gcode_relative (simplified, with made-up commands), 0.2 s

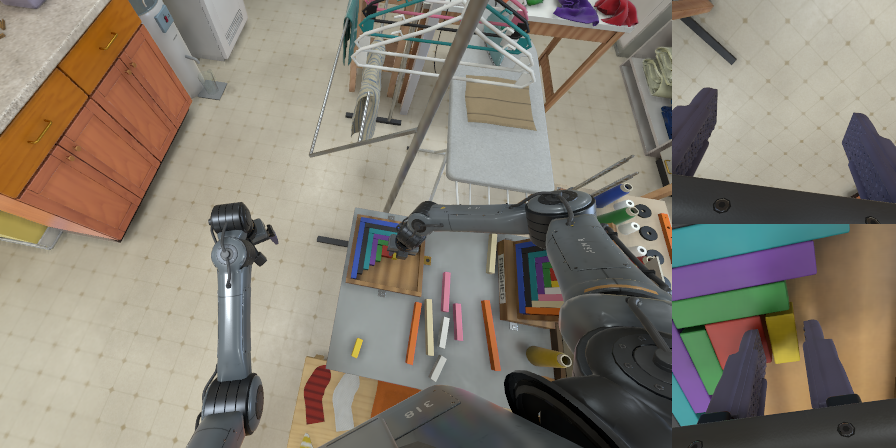R 349 -330 927, 0 0 -100, -57 -82 0, 30. L 502 99 1129, 0 0 -100, 0 100 0, 94. Base. Camera 211 -23 1864, 33 -15 -93, -41 -91 0

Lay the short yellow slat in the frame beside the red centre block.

T1 G91 G1 X0.3 Y-0.3 Z3.5 A0.0 B0.0 C0.0 S30.5
